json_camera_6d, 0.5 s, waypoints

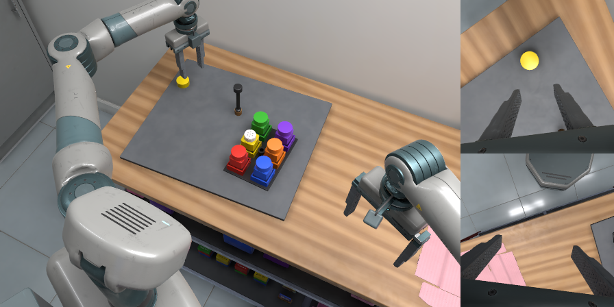R 294 165 916, 2 56 83, -59 -66 46, 128. L -122 -272 1439, 3 56 83, 77 -54 35, 60. Base. Camera 1958, -2 -56 -83
{"right": {"position": [0.294, 0.165, 0.916], "rotation": [-0.806, 0.502, -0.314, -0.591, -0.661, 0.462], "gripper": 0.128}, "left": {"position": [-0.122, -0.272, 1.439], "rotation": [-0.643, -0.623, 0.445, 0.765, -0.543, 0.345], "gripper": 0.060}, "base": [0.000, 0.000, 0.000]}

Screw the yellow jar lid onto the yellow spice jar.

{"right": {"position": [0.294, 0.165, 0.916], "rotation": [-0.806, 0.501, -0.315, -0.591, -0.661, 0.461], "gripper": 0.128}, "left": {"position": [-0.163, -0.268, 1.506], "rotation": [-0.906, -0.340, 0.253, 0.423, -0.758, 0.496], "gripper": 0.060}, "base": [0.000, 0.000, 0.000]}
